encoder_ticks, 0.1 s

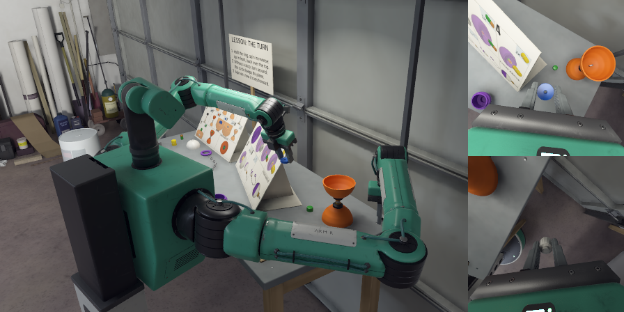R joints 80 61 -72 96 -94 101 6, 596 -406 134, -1 -1 -100, 48 -88 1, 24. L joints 111 14 -95 101 -93 87 90, 571 -35 243, 39 3 -92, 5 -100 -1, 33. Torso joints 599. Base. Camera -428 -896 871, 60 68 -42, 73 -68 -7
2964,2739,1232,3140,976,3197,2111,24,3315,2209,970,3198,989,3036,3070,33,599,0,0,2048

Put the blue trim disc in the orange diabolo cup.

2964,2739,1232,3140,976,3197,2111,15,3283,2145,970,3107,964,2991,2964,24,600,0,0,2048
